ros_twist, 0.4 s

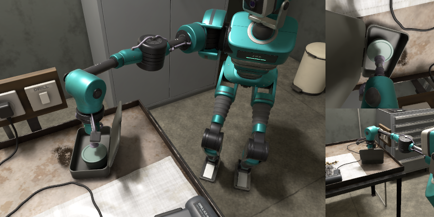R 651 -395 66, 12 -4 -99, 76 -64 11, 40. Camera 1067 -54 631, -72 -24 -65, -31 95 -1

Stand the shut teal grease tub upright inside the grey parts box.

twist: {linear: {x: -0.085, y: 0.032, z: 0.132}, angular: {x: 0.08, y: 0.26, z: 0.00}}
gripper: {position: 0.040}
